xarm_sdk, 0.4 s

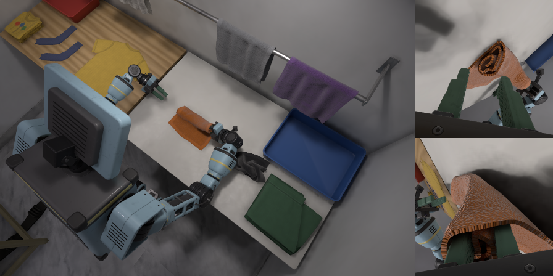R 587 -130 62, 5 86 -51, -18 -49 -85, 21. L 589 196 69, 6 -83 -55, 50 -45 74, 36. Base. Camera 213 -483 1267, 25 25 -94, 61 -79 -5
right.set_servo_cartesian([586.8, -130.4, 62.2, -120.8, 7.2, -7.8])
right.set_gripper_position(162)
left.set_servo_cartesian([588.9, 196.4, 69.5, 126.8, 22.8, 20.4])
left.set_gripper_position(275)
base.move(0.0, 0.0, 0.0)

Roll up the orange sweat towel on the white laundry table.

right.set_servo_cartesian([586.9, -130.4, 62.2, -120.9, 7.3, -7.8])
right.set_gripper_position(161)
left.set_servo_cartesian([589.9, 189.2, 82.5, 154.6, 49.0, 59.8])
left.set_gripper_position(383)
base.move(0.0, -0.1, 0.0)
